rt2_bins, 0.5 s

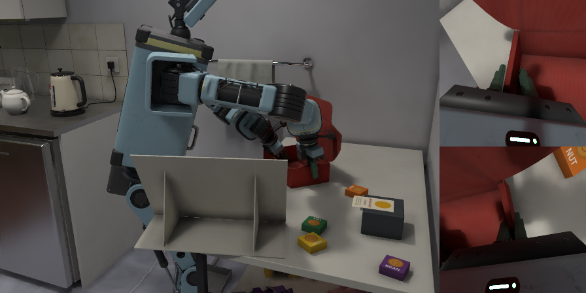R 519 -141 42, 21 3 -98, 20 -98 1, 9. L 477 89 38, 60 37 -71, 18 -93 -33, 31. Base. Camera -4 -1497 641, 12 94 -32, 99 -14 -3

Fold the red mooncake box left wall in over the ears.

0 128 128 128 128 128 128 255 128 128 125 129 128 128 162 128 128 128
